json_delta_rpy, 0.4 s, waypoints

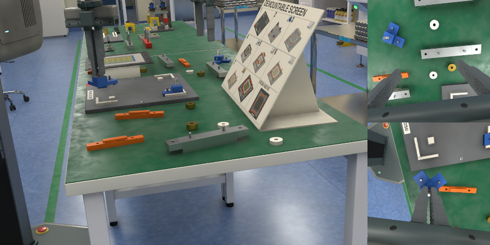R 345 -3 129, -1 -1 -100, 99 13 -1, 6. L 518 532 130, 0 0 -100, 48 -87 0, 128. Base. Camera 896 -1095 385, -27 90 -33, 96 26 -7

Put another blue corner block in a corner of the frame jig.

{"right": {"position": {"x": -36.4, "y": 82.7, "z": -26.8}, "rotation": {"roll": 0.3, "pitch": 0.0, "yaw": -26.4}, "grip": 0.00}, "left": {"position": {"x": 0.0, "y": 0.4, "z": -0.4}}}
